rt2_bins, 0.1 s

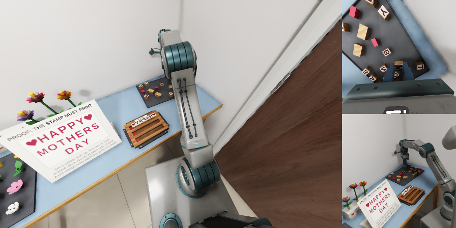R 673 -39 79, 0 1 -100, 95 -32 0, 23. Camera -4 129 530, 59 -18 -79, -28 -96 0

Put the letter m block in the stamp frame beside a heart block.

0 109 137 128 128 127 139 255
